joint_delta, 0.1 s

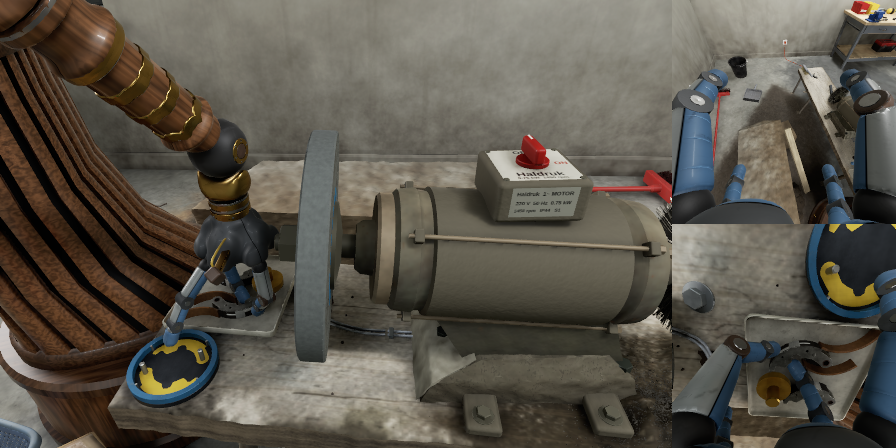R joints -88 -46 26 82 27 -43 -65, 265 -358 25, 0 0 -100, -41 91 1, 23, tips 0 -21 178, 140 0 161, 0 22 179, -140 0 161. L joints 80 31 -74 134 57 -75 128, 642 195 725, 66 -56 -50, -13 -74 66, 195, tips 0 110 179, 110 0 179, 0 -110 179, -110 0 179. Torso joints 417. Base. Camera 268 -933 511, 23 82 -52, 95 -30 -5

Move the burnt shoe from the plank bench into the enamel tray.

R500500500500500500500509t500495501i502500500m500505500r498500499 B500500500
